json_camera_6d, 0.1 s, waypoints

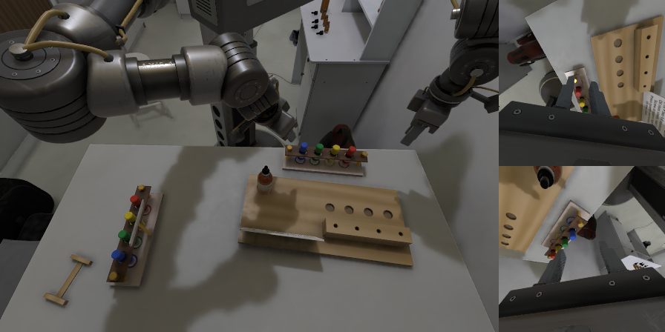R 84 -94 612, 37 18 91, -69 -60 40, 60. L 399 -76 582, 1 54 84, -59 68 -43, 27. Base. Camera 666, -1 -54 -84
{"right": {"position": [0.084, -0.094, 0.612], "rotation": [-0.618, 0.780, 0.101, -0.693, -0.601, 0.398], "gripper": 0.060}, "left": {"position": [0.399, -0.076, 0.582], "rotation": [0.807, 0.489, -0.331, -0.591, 0.681, -0.432], "gripper": 0.027}, "base": [0.000, 0.000, 0.000]}

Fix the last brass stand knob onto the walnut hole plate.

{"done": true}
